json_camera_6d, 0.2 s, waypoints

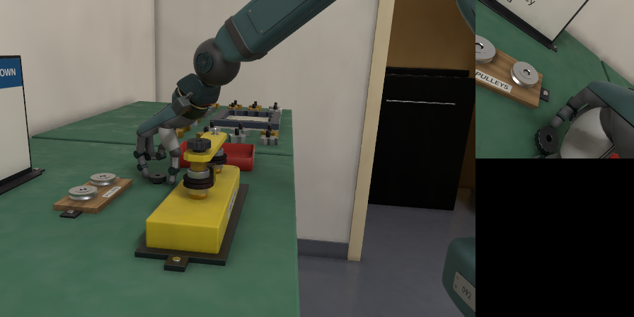R -148 29 739, -4 96 26, -87 -16 47, 29, tips 15 17 124, 15 77 125, 7 44 69. Camera 245, 4 -96 -26
{"arm": {"position": [-0.148, 0.029, 0.739], "rotation": [-0.491, 0.211, -0.845, -0.870, -0.161, 0.466], "gripper": 0.029, "thumb": [0.015, 0.017, 0.124], "index": [0.015, 0.077, 0.125], "middle": [0.007, 0.044, 0.069]}}

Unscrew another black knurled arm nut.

{"arm": {"position": [-0.142, -0.004, 0.721], "rotation": [-0.491, 0.211, -0.845, -0.870, -0.161, 0.465], "gripper": 0.030, "thumb": [0.015, 0.016, 0.124], "index": [0.015, 0.077, 0.125], "middle": [0.007, 0.043, 0.074]}}
